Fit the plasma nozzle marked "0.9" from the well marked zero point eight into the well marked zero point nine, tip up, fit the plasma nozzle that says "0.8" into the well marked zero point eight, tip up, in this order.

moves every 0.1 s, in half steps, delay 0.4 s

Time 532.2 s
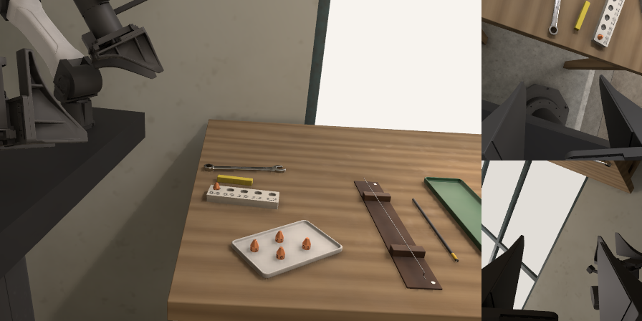C523 R446550388566519573425527560075 L456546474556580479535455418075

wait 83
L508506493490490503500
L515512484480476507492
L526524472463456512500
L537534465451438515485
L546544460440426519500
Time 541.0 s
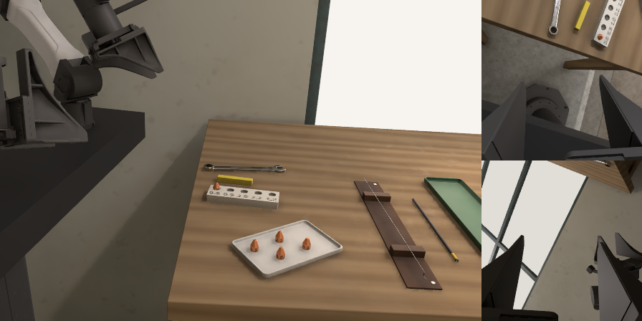C523 R446550388566519573425527560075 L457546474556580479536454419075

L549548457435422523486
L551554453430420525500
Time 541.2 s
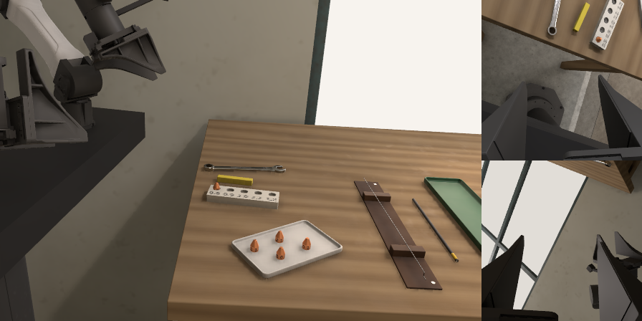C523 R446550388566519573425527560075 L459548471556580477546447429067

L553558455432420526492
L554564456431420528500
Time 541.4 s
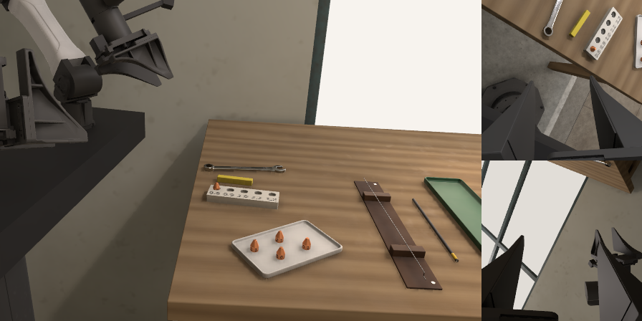C523 R446550388566519573425527560075 L463551467557578475563439452052

L554570456430420529500
L554574456428422528500
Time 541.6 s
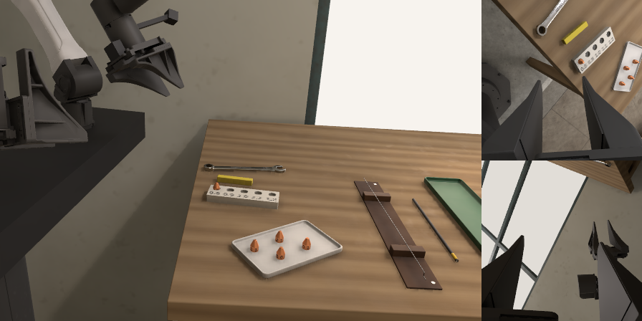C523 R446550388566519573425527560075 L468556463557577471576437484038

L551578456428424528500
L546572460435434526500
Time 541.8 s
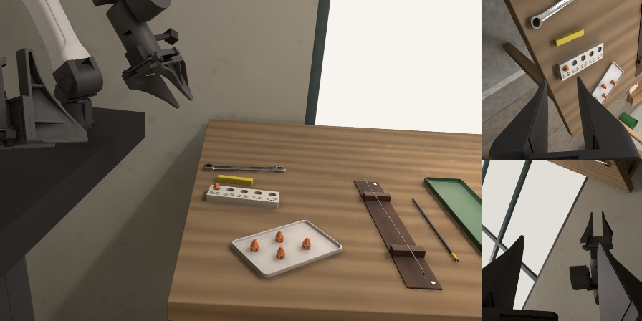C523 R446550388566519573425527560075 L473562458558575469581444517030

L539564462445444523500
L528548471458458518500
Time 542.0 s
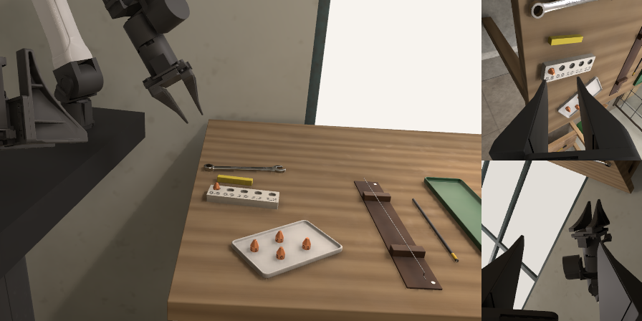C523 R446550388566519573425527560075 L479569454560573467577459549030

L516534479472472514500
L505520486484486508500
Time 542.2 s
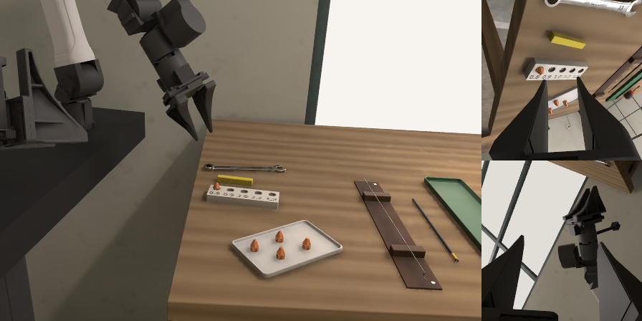C523 R446550388566519573425527560075 L483575451562570465566478572030

L499510492
hold
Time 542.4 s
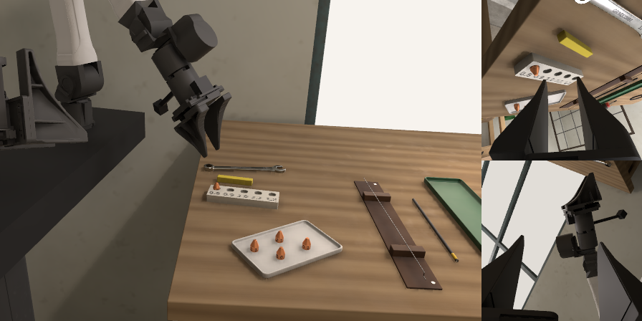C523 R446550388566519573425527560075 L487580448563568464555492583030

L496502495498498503500
hold
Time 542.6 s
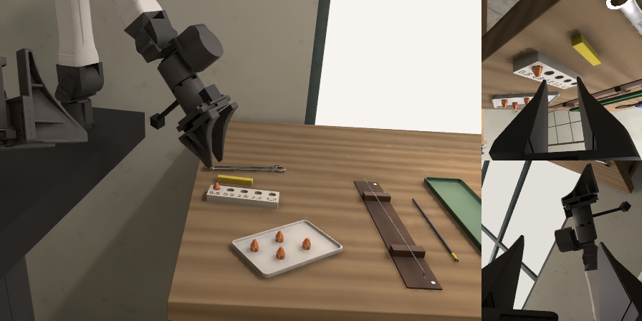C523 R446550388566519573425527560075 L488582447564568464551498586030

hold
hold
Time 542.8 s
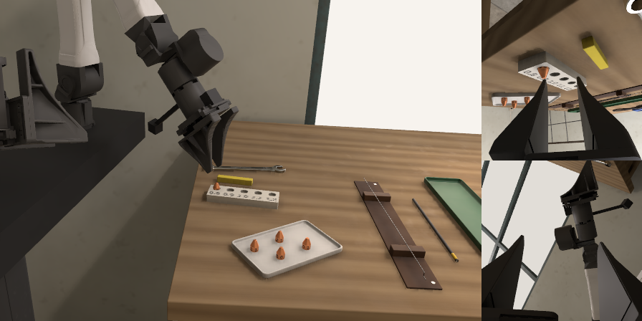C523 R446550388566519573425527560075 L488582447564568464550499586030

hold
hold
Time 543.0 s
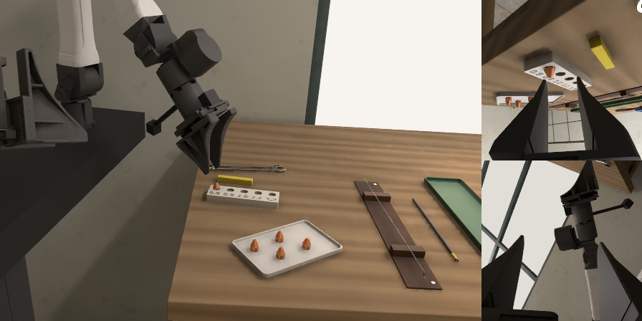C523 R446550388566519573425527560075 L488583446563568464550499586030

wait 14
L504504488495498496497
L511508479492496494500
L515510474489494491497
L514510475487492490497
L509514482489494491500
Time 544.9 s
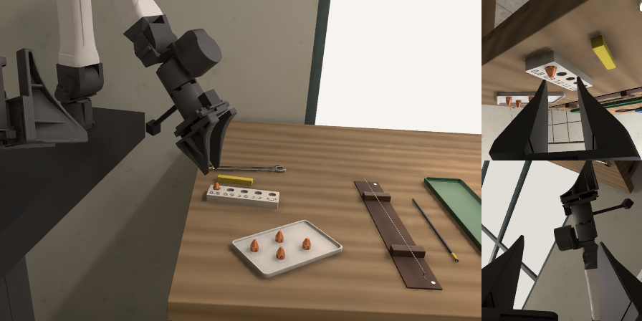C523 R446550388566519573425527560075 L488583446564567463550500587029

L506516489494496495497
L502516494
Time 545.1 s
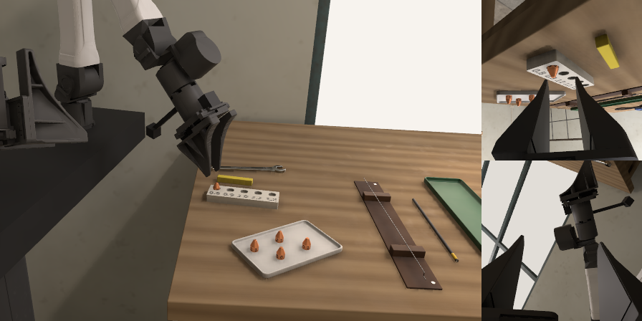C523 R446550388566519573425527560075 L489583444566565462549501587026

L501514498
L500510500
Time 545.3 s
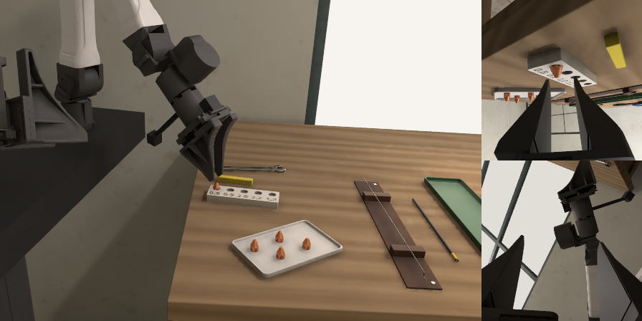C523 R446550388566519573425527560075 L490584442569562461547503588024

hold
hold
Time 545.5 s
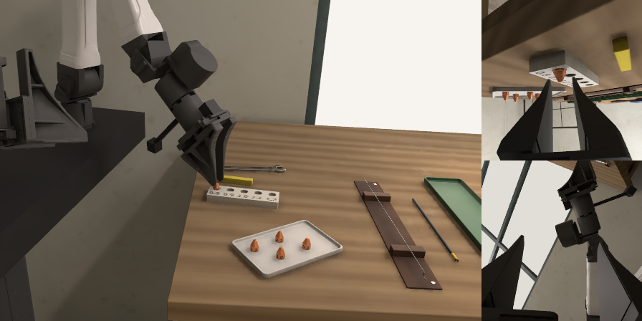C523 R446550388566519573425527560075 L491586441570560461547504588021

L499504502500500500497
hold
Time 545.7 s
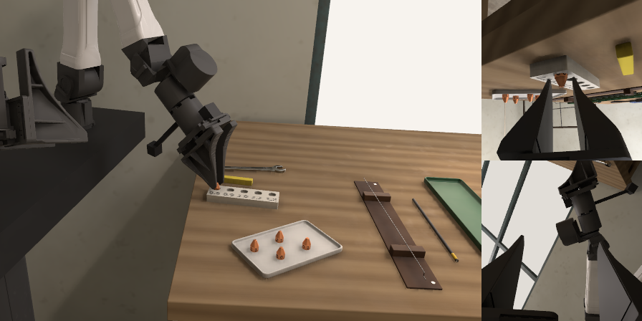C523 R446550388566519573425527560075 L491587441570560461547504588021

L498504503502500501497
hold
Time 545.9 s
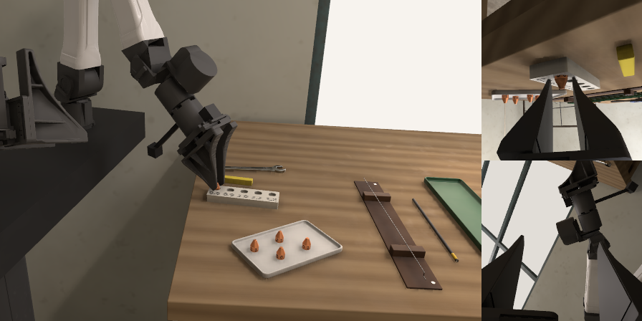C523 R446550388566519573425527560075 L491587440570560461547504588021

L496504502502500501497
hold
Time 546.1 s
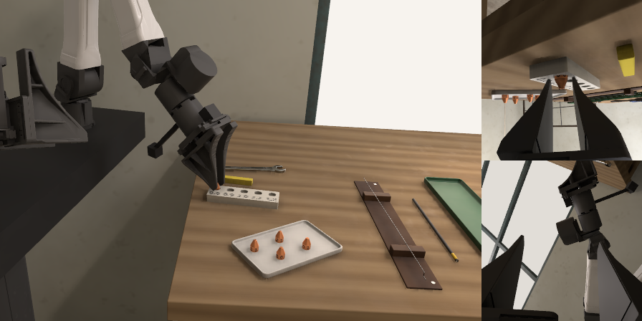C523 R446550388566519573425527560075 L491587440570559460547504588018

L498504503502500501497
hold
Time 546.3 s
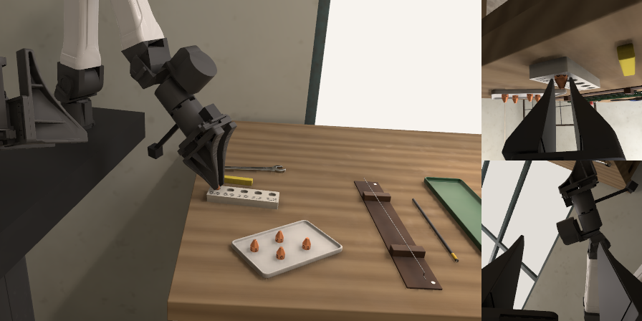C523 R446550388566519573425527560075 L491587440570559460547504588015

hold
hold
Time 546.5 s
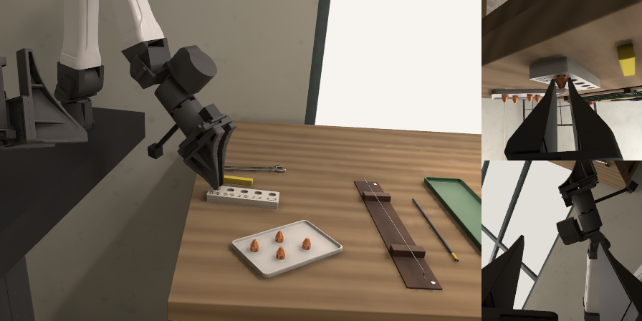C523 R446550388566519573425527560075 L491587440570559460547504588012

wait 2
L499498502
L500490500
L503484500
L503480500500498500500
L514476498
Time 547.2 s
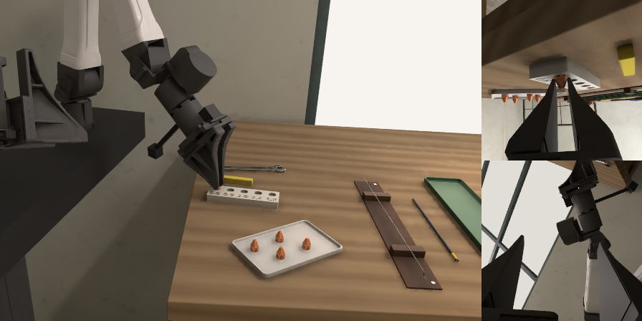C523 R446550388566519573425527560075 L491587440570559460547504588012

L525476497498496499500
L532488494498496499500
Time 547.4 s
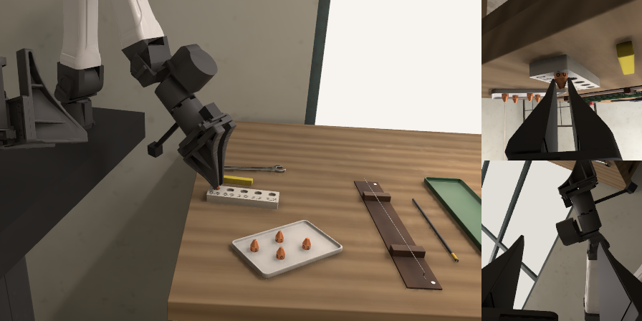C523 R446550388566519573425527560075 L491586440570559461547504588012

L531506496
L520516500
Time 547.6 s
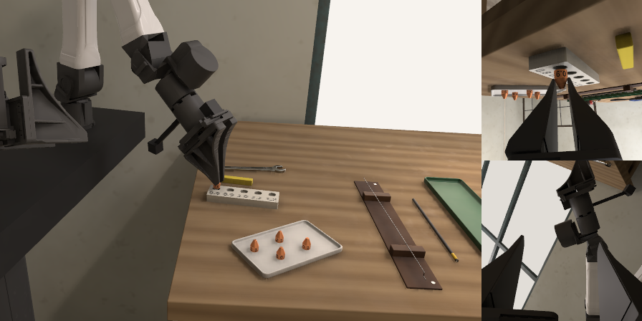C523 R446550388566519573425527560075 L493583440570559461546504589012

L511514499500498500500
L504508498
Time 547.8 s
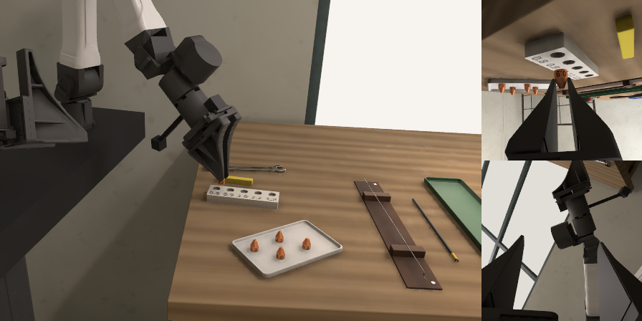C523 R446550388566519573425527560075 L495582440571559461545504589012

hold
hold
